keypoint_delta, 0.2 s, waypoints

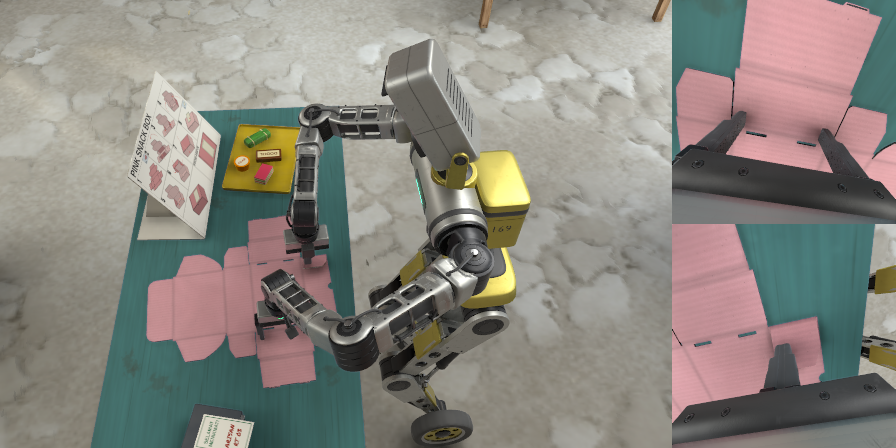R -91 1385 988, -1 100 7, 99 0 16, 0. L -144 1407 781, 0 100 0, -99 0 -15, 101. Base. Camera 1422, -1 78 62, 100 1 0

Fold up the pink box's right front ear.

R499516494501500499501500499 L501514500504499501494500502 B500500500
